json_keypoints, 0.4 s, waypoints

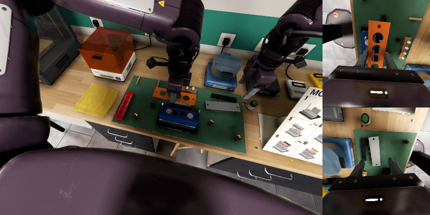R 530 -230 945, 0 0 -100, -99 -13 0, 70. L 436 40 940, 0 0 -100, 100 0 0, 49. Base. Camera 122 16 1359, 50 13 -86, 24 -97 0
{"right": {"points": [529.9, -230.1, 1065.1, 574.5, -224.0, 945.0, 484.9, -236.1, 945.1]}, "left": {"points": [435.5, 39.9, 1060.1, 470.3, 39.9, 940.1, 401.0, 40.2, 940.0]}, "base": [0.0, 0.0, 0.000]}

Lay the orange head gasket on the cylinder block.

{"right": {"points": [529.6, -230.3, 1065.4, 574.3, -224.2, 945.4, 484.7, -236.3, 945.5]}, "left": {"points": [400.2, 5.2, 1057.7, 429.6, 4.9, 937.6, 370.1, 5.2, 937.8]}, "base": [0.0, 0.2, 0.000]}
